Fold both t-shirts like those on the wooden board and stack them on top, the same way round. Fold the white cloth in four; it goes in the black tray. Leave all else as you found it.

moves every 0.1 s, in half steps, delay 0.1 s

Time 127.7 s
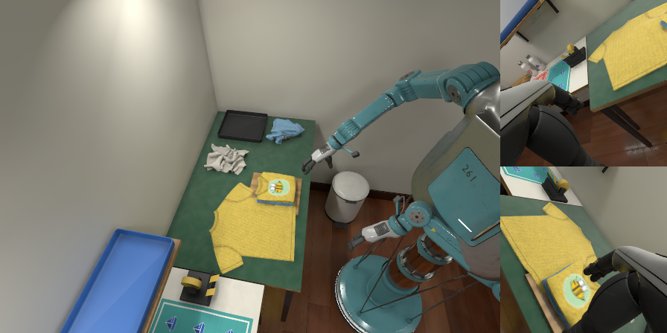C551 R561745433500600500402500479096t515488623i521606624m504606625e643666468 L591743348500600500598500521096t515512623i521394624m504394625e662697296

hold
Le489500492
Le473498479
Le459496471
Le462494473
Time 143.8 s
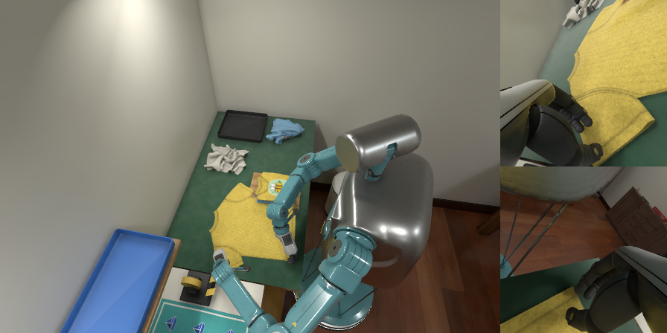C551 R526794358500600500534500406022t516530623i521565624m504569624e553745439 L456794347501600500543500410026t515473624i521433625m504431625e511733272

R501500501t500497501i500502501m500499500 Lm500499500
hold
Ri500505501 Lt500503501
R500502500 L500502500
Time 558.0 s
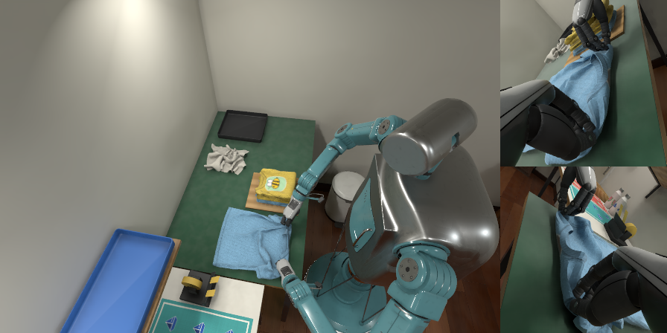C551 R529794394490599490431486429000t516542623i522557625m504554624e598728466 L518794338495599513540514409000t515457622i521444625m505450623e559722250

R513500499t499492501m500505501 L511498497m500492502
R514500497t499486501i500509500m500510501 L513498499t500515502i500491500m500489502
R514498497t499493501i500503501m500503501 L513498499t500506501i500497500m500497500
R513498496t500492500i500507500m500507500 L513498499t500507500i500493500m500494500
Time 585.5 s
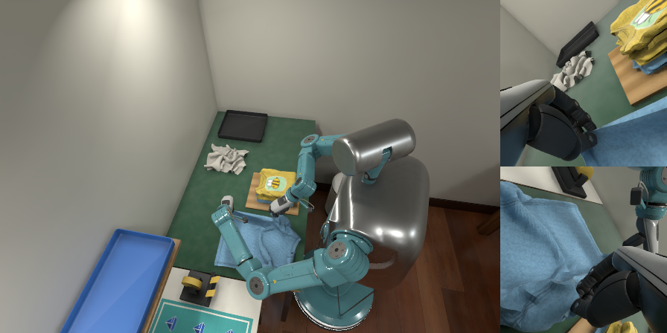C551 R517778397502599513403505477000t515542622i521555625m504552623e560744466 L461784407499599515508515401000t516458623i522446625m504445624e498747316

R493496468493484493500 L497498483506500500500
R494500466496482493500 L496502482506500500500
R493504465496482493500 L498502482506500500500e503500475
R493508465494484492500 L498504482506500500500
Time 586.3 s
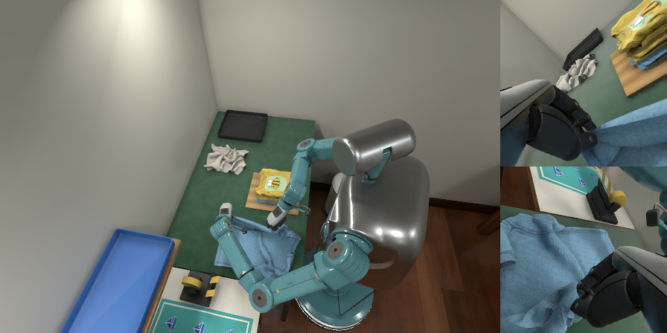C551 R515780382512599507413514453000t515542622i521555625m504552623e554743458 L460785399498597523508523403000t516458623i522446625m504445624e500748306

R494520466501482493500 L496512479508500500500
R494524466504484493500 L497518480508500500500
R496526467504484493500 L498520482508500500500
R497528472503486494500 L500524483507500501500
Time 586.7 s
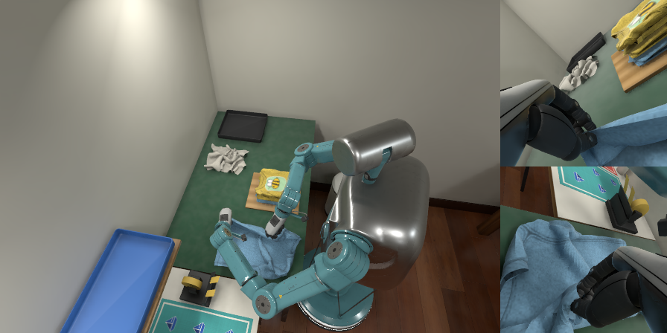C551 R514784375516598511420520444000t515542622i521555625m504552623e551743452 L460788395498596529508529405000t516458623i522446625m504445624e502750302

R497530477504490496500 L498522484507500501500
R498526482503494497500 L499520490506500500500
R499520487503496497500 L499516493
R500512494
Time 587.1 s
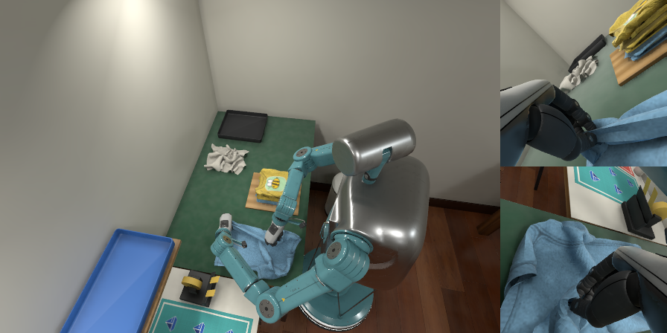C551 R513790371519597515424524439000t515542622i521555625m504552623e549744446 L459793393498594533508533406000t516458623i522445625m504445624e505753300

L500502500501500501500
hold
hold
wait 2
R501502504 L500502500
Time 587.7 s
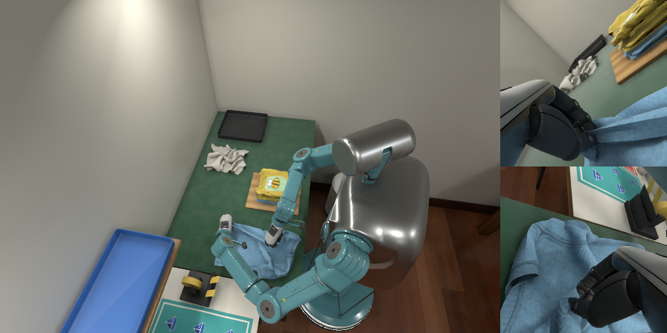C551 R513791370519597515425524439000t515542622i521555625m504552623e549744445 L459793393497594534507534406000t516458623i522445625m504445624e506753300

R501506507 L500504500
R501508510 L501504501
R500508511 L501504501
R500508511 L501504501
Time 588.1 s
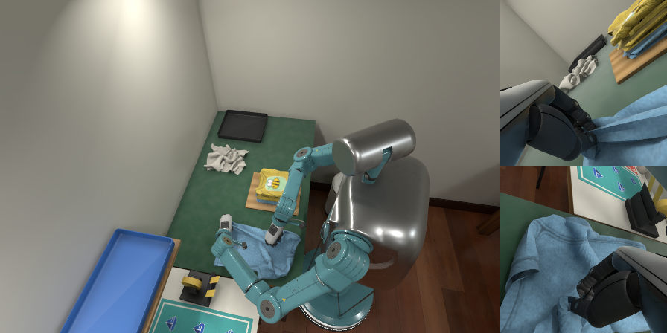C551 R513792372519597515425524439000t515542622i521555625m504552623e550745446 L460794393497594534507534406000t516458623i522445625m504445624e506753300

R501508510500498500500e503496511 L500504500
hold
R500502503 L500502500
hold
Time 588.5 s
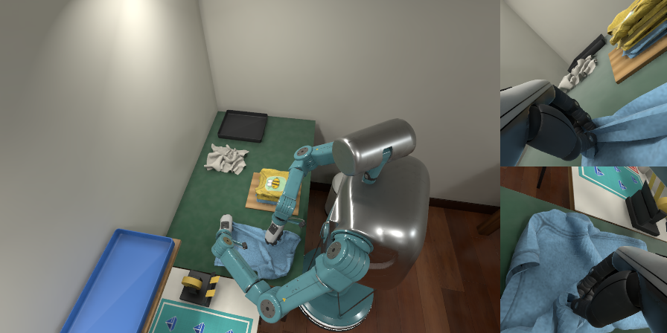C551 R513793373519597515425524438000t515542622i521555625m504552623e551744448 L460794393497594534507534406000t516458623i522445625m504445624e506753300

hold
hold
R499498496t502512496i500490496 L499498496t501487495i498510496
R499498493t501504499i500496498m500502501 L499498493t501495498i499504498m500499500
R499496490t500493501i500504500m500508502 L497498492t500506501i499496500m500495501
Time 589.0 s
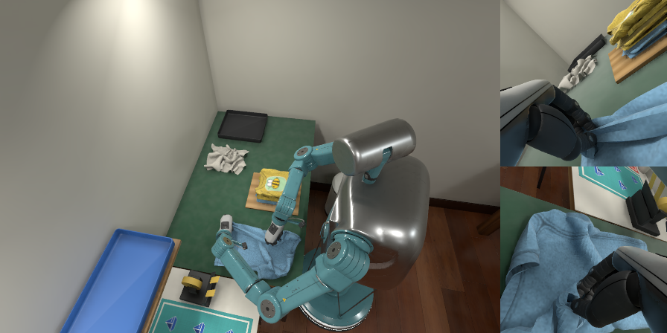C551 R513793373519597515425524438000t515542622i521555625m504552623e551744448 L460794392497594534507534406000t515458623i521445625m504445624e506753300

R499496490t500492502i500504501m500507502 L497498492t500508502i500495501
R499496490t500485502i500510501m500511502 L499498490t500514502i500489501m500491502
R499496490t500493502i500505501m500504501 L499498490t500507501i500495501m500497501
R499496490t500492500i500507500m500507500 L499498490t500507500i500494500m500494500
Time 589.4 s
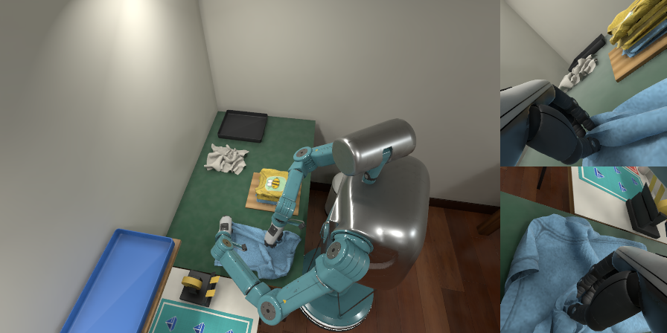C551 R513792371519597516425524438015t515532624i521562626m504562625e550744446 L459794390497594534507534406015t515468624i521438626m504438625e506753298

R497496492t500496500i500503500m500504500 L499498493
R497498494t500497500 L500498494m500497500
Rt500499500
hold
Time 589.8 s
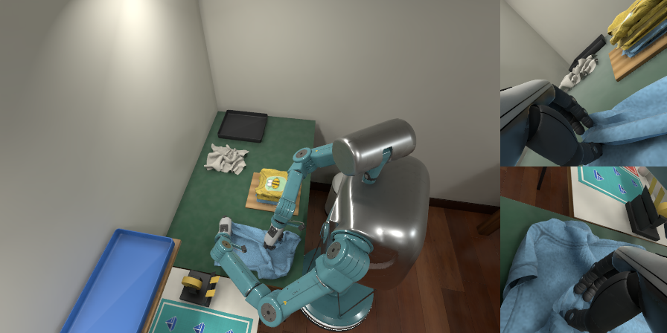C551 R513792369519597516425524438024t515527625i521566626m504566625e549744445 L459793389497594534507534406023t515472624i521434626m504434625e507753297

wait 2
R500490497497500503500 L499492499497498500500
R499478496494500506500t500499500i500501500m500501500 L499482496493494499500t500501500i500499500m500499500
R497468497492502509500 L497470492489494497500
R497462500492502511500 L499464490486494497500
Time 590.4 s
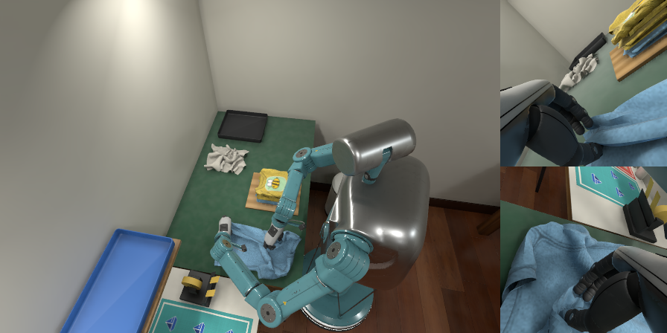C551 R512789369517598514425522438024t515527624i521566626m504566625e549744445 L459792388497595532509532406024t515473624i521434626m504433625e506752296

R496462501492498511500 L496462487484494499500
R496466507492496509500 L496462484486494497500
R493468516492494509500 L494462483487494499500
R492470523493494507500 L491462483489494497500
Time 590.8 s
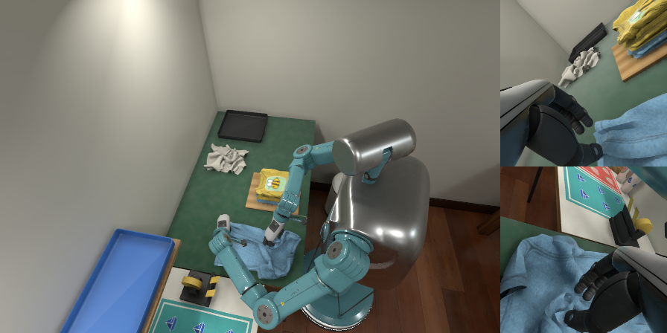C551 R511782369510599507424512436025t515527624i521567626m504567625e550743449 L458784385497598522514522403025t515473624i521433626m504433625e502747294

R492472531494494509500 L491460483489496497500
R493474538493494507500 L489460480489496497500
R493478541494494506500 L490464482489496497500
R492482542496496504500 L490468482490496499500
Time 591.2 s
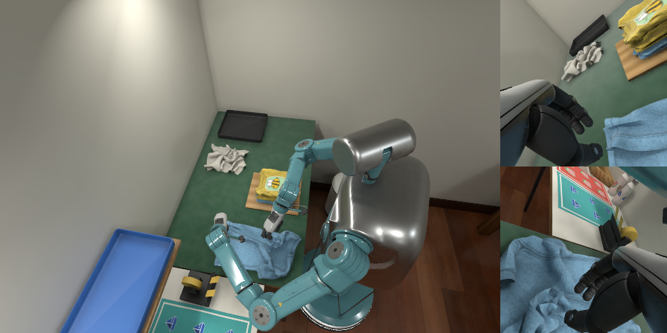C551 R509776375503600503427504432025t515527624i521567626m504567625e552741457 L456776381498599513518514403025t515473624i521433626m504433625e499742293

R493486535496496504500 L491476486492498500500
R496490527 L494482489494498500500
R499496516 L497490494
hold
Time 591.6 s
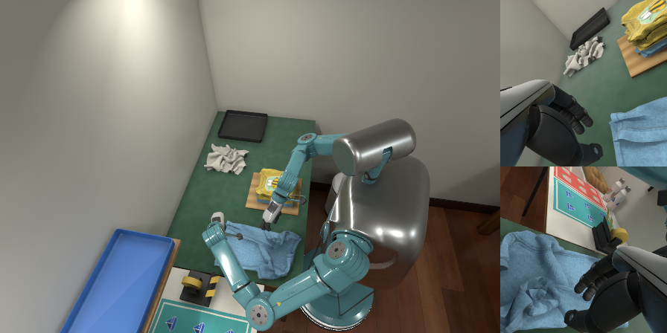C551 R508773382500600500428500430025t515527624i521567626m504567625e555739464 L455771378499600507520508402025t515473624i521433626m504433625e497739293

hold
hold
R501502496500506500500
R503506491500514500500
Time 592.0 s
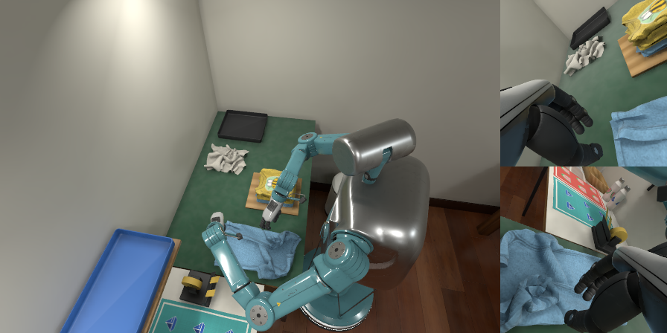C551 R508773383500600500428500431025t515527624i521567626m504567625e556739465 L454770377499600507520507402025t515473624i521433626m504433625e497738292

R507508487500522500500e497512486
R508510486500528500500t500501500i500499500m500499500e498514482
R510510484500530500500e498520476
R508510483501530501500e498522470
